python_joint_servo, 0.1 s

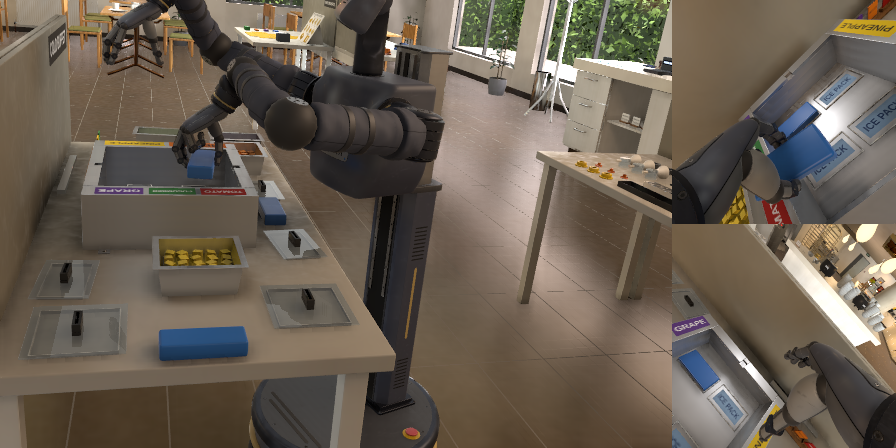R joints 117 65 -74 103 -93 98 -143, 492 -332 342, 0 0 -100, 100 0 0, 96, tips 15 -12 123, 21 106 124, 4 106 125, -13 107 122, -28 104 102. L joints 97 10 -81 112 69 -89 76, 418 -94 154, -8 4 -100, -90 43 9, 50, tips 16 -13 124, 23 -79 126, 7 -79 126, -11 -43 55, -22 -42 51. Torso joints 593. Base. Camera 998 1313 576, -53 -77 -34, -84 54 9
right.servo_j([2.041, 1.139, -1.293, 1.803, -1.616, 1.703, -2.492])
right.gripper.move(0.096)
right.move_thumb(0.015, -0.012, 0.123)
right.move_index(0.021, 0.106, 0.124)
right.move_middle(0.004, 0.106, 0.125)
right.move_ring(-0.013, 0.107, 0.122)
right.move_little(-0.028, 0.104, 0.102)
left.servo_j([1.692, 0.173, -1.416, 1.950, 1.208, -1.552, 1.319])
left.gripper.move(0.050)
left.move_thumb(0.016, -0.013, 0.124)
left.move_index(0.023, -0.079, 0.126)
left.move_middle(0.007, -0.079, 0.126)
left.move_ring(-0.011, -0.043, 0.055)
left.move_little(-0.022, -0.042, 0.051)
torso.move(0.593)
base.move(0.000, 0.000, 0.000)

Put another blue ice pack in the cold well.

right.servo_j([2.038, 1.140, -1.294, 1.807, -1.617, 1.700, -2.488])
left.servo_j([1.669, 0.031, -1.484, 1.895, 1.133, -1.601, 1.527])
left.gripper.move(0.036)
left.move_thumb(0.016, -0.031, 0.122)
left.move_index(0.023, -0.069, 0.125)
left.move_middle(0.006, -0.068, 0.123)
left.move_ring(-0.010, -0.043, 0.056)
torso.move(0.595)
